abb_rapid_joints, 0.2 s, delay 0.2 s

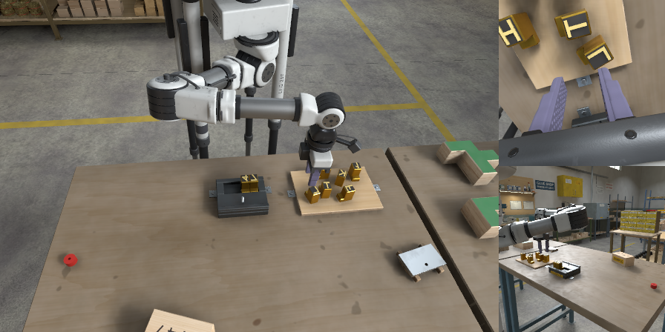R joints 62 102 -81 130 -75 89 -2, 597 31 952, 0 0 -100, 95 -33 0, 36. Torso joints 611. Base. Camera 1070 -355 1623, -62 26 -74, 36 93 3
MoveAbsJ [61.8,102.4,-81.1,130.0,-74.7,88.9,-1.9], vmax, fine, tool0;
g_MoveTo 35.7;
Set_torso [611.0];
Set_base [0.0,0.0,0.0];

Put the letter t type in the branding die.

MoveAbsJ [52.8,103.3,-83.3,125.4,-75.4,87.5,3.2], vmax, fine, tool0;
